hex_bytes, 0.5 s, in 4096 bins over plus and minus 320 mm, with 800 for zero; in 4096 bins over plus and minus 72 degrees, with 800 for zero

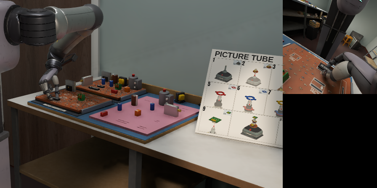R -316 506 1635, 33 91 -27, -63 0 -78, 5, tips 13 28 105, 13 53 105, 6 38 53, -8 36 47. Base. Camera 550, 1 28 96, 100 -3 0

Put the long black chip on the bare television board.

800800800800800800D948027E17FF800814802800800800800800800800800800
